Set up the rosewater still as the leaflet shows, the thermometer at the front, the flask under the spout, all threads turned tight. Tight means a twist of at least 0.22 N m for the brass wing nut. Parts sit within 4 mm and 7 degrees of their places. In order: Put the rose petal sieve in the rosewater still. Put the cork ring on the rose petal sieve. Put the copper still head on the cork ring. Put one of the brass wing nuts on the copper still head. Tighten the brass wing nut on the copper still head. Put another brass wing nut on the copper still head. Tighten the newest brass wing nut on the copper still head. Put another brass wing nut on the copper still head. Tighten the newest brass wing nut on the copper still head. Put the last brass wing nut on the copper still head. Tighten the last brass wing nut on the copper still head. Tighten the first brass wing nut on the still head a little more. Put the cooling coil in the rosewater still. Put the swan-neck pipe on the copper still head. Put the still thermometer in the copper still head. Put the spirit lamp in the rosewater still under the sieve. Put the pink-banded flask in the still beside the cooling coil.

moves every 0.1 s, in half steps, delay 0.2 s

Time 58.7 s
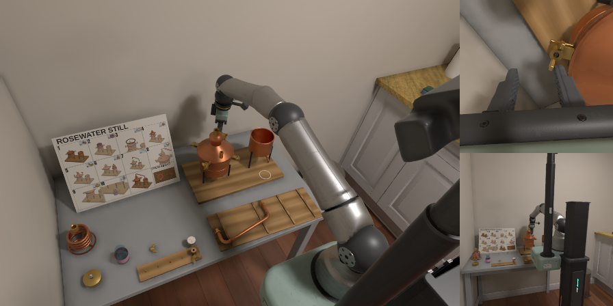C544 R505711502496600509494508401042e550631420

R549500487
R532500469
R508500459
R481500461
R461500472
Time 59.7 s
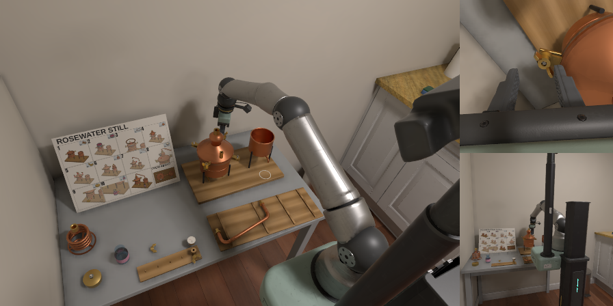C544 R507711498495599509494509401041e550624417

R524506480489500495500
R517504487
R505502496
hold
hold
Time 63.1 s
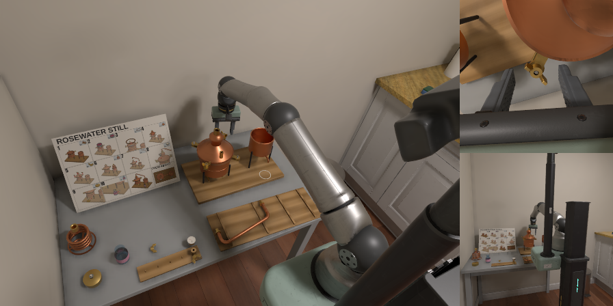C544 R510712495500600500401500483052e545627415

R501466498
R498436493500502500500
R499410487498504499500
R500398470495508496500
R499400447491512491500
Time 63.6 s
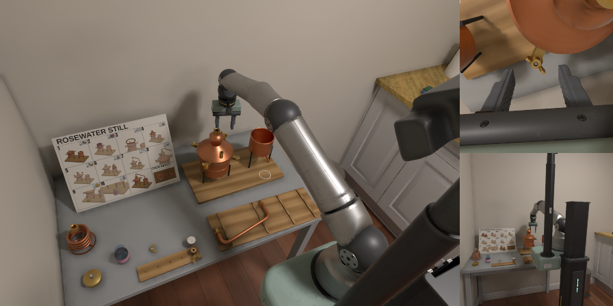C544 R510701494500600500401500485052e545623413

R495418422490516490500
R493446398490518490500
R493474384490516490500
R491498380491514489500
R490516381494510491500
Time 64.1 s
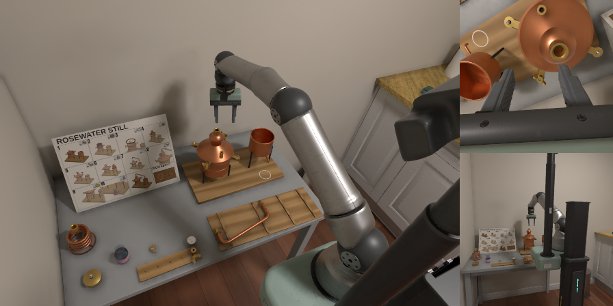C544 R509680473507599492400507498052e544606401

R489530383496504495500
R491538387
R490546391501496498500
R489552393504490501500e498470439
R488554395508486503500
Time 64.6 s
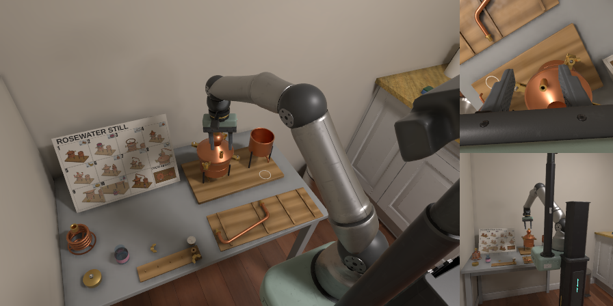C544 R506687441512599489401512503052e544591381

R489558400510482507500
R488562405511478508500
R485564405513476509500
R484568407516472512500
R486570411519468514500
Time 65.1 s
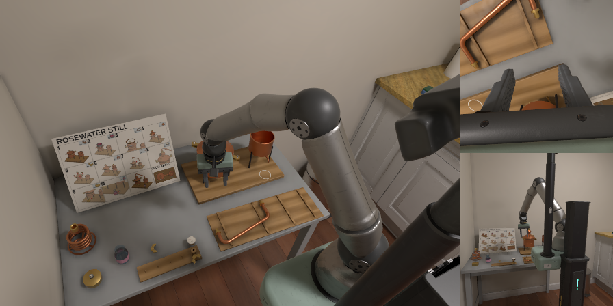C544 R503703413507600499401507487052e544584366

R485570412521466515500
R483574415523464517500
R481578417524462518500
R481580421526458519500
R477582426527456520500
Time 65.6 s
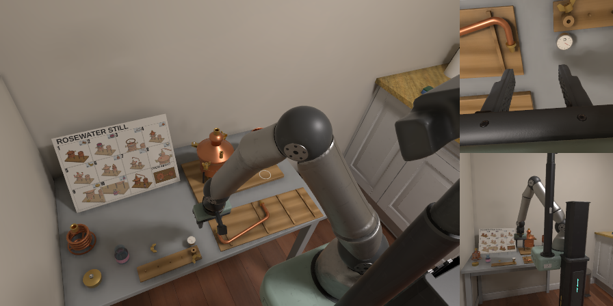C544 R498724388490598519410500457052e538585353

R478578442526462519500
R483566465519472514500
R489544485511484508500
hold
R497502500
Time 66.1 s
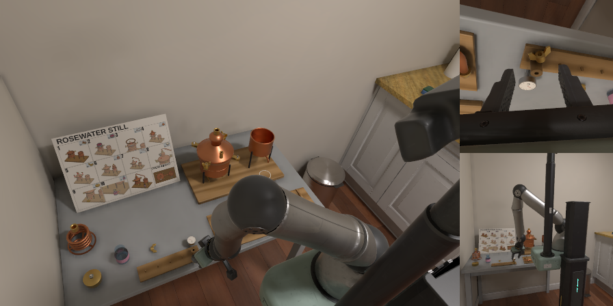C544 R494744373467589532430500429052e518604327

R499500502
hold
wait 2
R500502500
hold
hold
